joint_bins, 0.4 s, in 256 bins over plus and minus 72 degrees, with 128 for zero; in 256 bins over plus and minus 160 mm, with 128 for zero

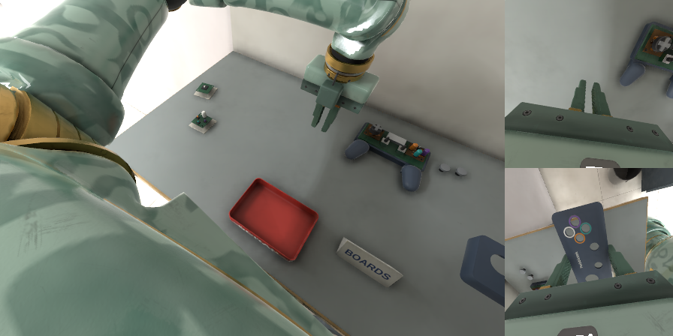R joints 117 54 -96 131 -113 109 -54, 385 -205 106, -1 1 -100, -100 -8 1, 65. L joints 109 37 -97 107 129 -105 109, 483 153 66, -1 1 -100, 12 -99 -1, 13. Torso joints 258. Base. Head 42 58. Camera 151 46 398, 39 35 -85, 67 -74 0

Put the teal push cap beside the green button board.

128 128 128 128 128 128 128 127 126 99 129 97 130 128 124 30 128 128 128 128 128 128
